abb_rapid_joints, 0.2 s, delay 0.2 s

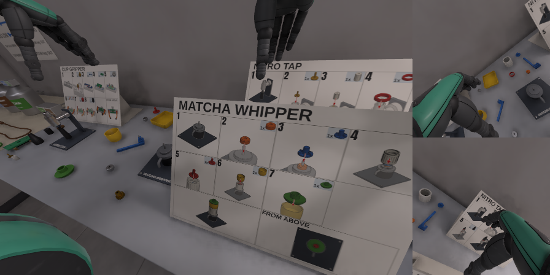R joints 122 11 -65 87 -111 109 -112, 514 44 1130, 0 0 -100, 100 0 0, 96, tips 15 -12 123, 21 106 124, 4 106 125, -13 107 122, -28 104 102. L joints 27 90 41 104 94 -107 14, 393 449 1156, 0 0 -100, -100 0 0, 96, tips 15 12 123, 21 -106 124, 4 -106 125, -13 -107 122, -28 -104 102. Torso joints 155. Base. Head 22 27. Camera 193 34 1203, 69 33 -64, 36 -93 -9
T_ROB_R: MoveAbsJ [121.5,11.0,-64.6,87.1,-111.4,109.2,-111.9], vmax, fine, tool0;
T_ROB_R: g_MoveTo 96.0;
T_ROB_R: Set_thumb [14.9,-11.9,123.1];
T_ROB_R: Set_index [21.1,105.6,124.2];
T_ROB_R: Set_middle [3.9,106.2,125.3];
T_ROB_R: Set_ring [-12.6,106.7,121.6];
T_ROB_R: Set_little [-28.2,104.3,102.2];
T_ROB_L: MoveAbsJ [27.3,90.2,40.9,103.5,94.4,-106.6,14.3], vmax, fine, tool0;
T_ROB_L: g_MoveTo 96.0;
T_ROB_L: Set_thumb [15.0,12.0,123.1];
T_ROB_L: Set_index [21.1,-105.7,124.2];
T_ROB_L: Set_middle [4.0,-106.2,125.3];
T_ROB_L: Set_ring [-12.6,-106.9,121.5];
T_ROB_L: Set_little [-28.2,-104.4,102.2];
Set_torso [155.0];
Set_base [0.0,0.0,0.0];
Set_head [22.0,27.0];

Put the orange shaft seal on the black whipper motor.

T_ROB_R: MoveAbsJ [121.6,10.9,-64.6,87.2,-111.4,109.3,-111.8], vmax, fine, tool0;
T_ROB_L: MoveAbsJ [27.5,89.8,41.1,103.6,94.2,-107.0,14.2], vmax, fine, tool0;
Set_base [24.9,-12.1,1.1];
